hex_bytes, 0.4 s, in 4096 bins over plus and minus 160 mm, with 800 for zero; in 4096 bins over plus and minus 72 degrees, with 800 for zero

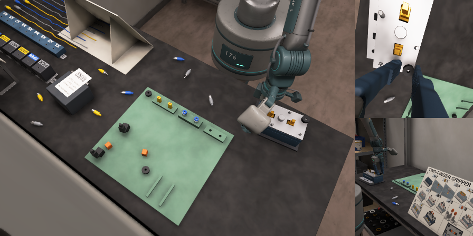R 259 725 402, -8 99 -12, -49 -14 -86, 30. Base. Camera 810, -1 87 49, 100 1 0

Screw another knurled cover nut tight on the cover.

88A7E17BF7F88B0335AA3800800800
